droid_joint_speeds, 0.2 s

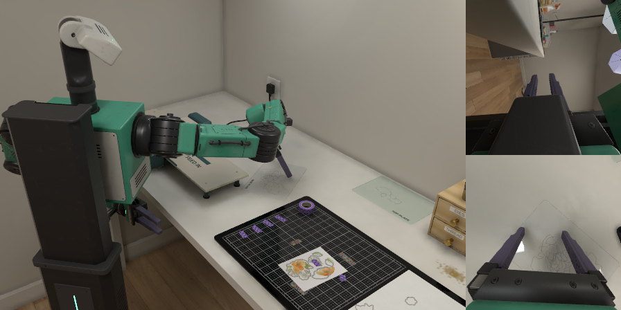R joints 59 68 -62 75 -127 79 79, 492 -469 17, 15 -42 -89, -94 -33 0, 79. L joints 35 35 -90 109 140 -44 -19, 116 -126 2, -55 -84 0, 0 0 100, 24. Torso joints 700. Camera -912 -535 841, 86 15 -49, 17 -98 0

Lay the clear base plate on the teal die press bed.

[-0.12, 0.25, 0.06, 0.18, 0.27, 0.17, 0.35, 0.00, 0.00, 0.00, 0.00, 0.00, 0.00, 0.00, 0.00, 0.70, 0.000]
